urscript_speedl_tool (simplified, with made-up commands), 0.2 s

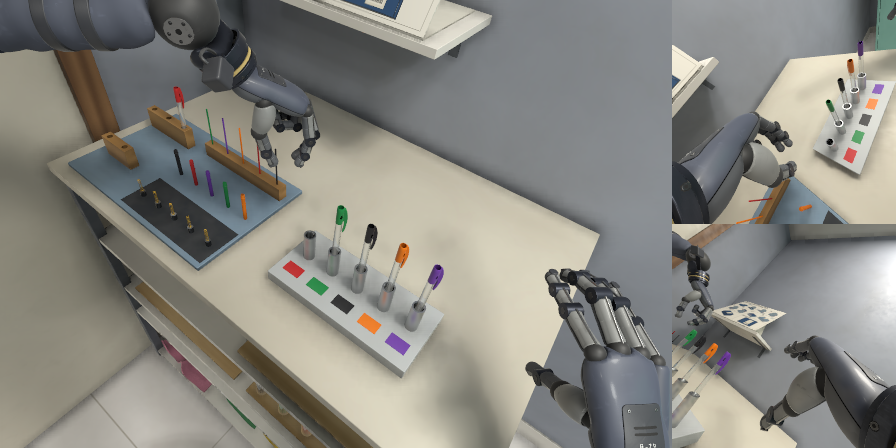R 258 371 216, -7 43 90, -3 -90 42, 96, tips 15 -12 123, 21 106 124, 4 106 125, -13 107 122, -28 104 102. L -46 369 480, 1 100 -5, -95 0 -32, 22, tips 15 -29 124, 24 -65 126, 7 -65 125, -10 -40 66, -21 -39 59. Base. Camera 553, 6 72 69, 100 -8 0

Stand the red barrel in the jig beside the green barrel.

right: speedl(in_tool([0.000, 0.000, 0.000, 0.00, 0.00, 0.00]), a=5)
right: rq_move(0)
right: set_thumb([0.000, 0.000, 0.000])
right: set_index([0.000, 0.000, 0.000])
right: set_middle([0.000, 0.000, 0.000])
right: set_ring([0.000, 0.000, 0.000])
right: set_little([0.000, 0.000, 0.000])
left: speedl(in_tool([-0.222, 0.099, 0.003, 0.01, -0.04, -0.45]), a=5)
left: rq_move(197)
left: set_thumb([0.000, 0.000, 0.000])
left: set_index([0.000, 0.000, 0.000])
left: set_middle([0.000, 0.000, 0.000])
left: set_ring([0.000, 0.000, 0.000])
left: set_little([0.000, 0.000, 0.000])
set_base([0.000, 0.000, 0.00])
